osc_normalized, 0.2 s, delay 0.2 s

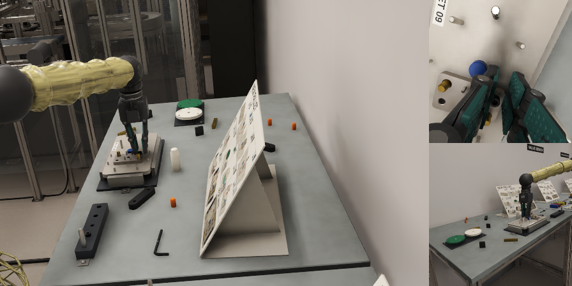R 647 -371 73, 1 0 -100, 90 -43 1, 16. Base. Camera 227 -1653 672, 42 80 -42, 86 -50 -8

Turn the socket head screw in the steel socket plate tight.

[0.000, 0.000, 0.000, 0.000, 0.000, 0.000, 1.00, 0.000, 0.000, 0.000]
